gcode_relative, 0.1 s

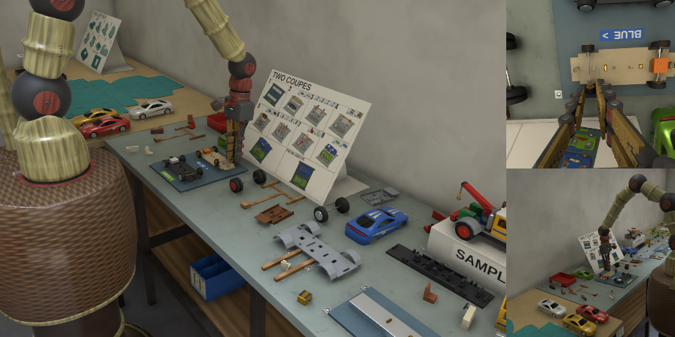R 546 -29 43, -10 0 -100, 0 100 0, 17. Base. Camera -158 -1096 647, 52 72 -46, 81 -58 1

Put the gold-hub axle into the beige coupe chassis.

G91 G1 X-0.1 Y0.5 Z-1.7 A0.0 B0.0 C0.0 S13.4
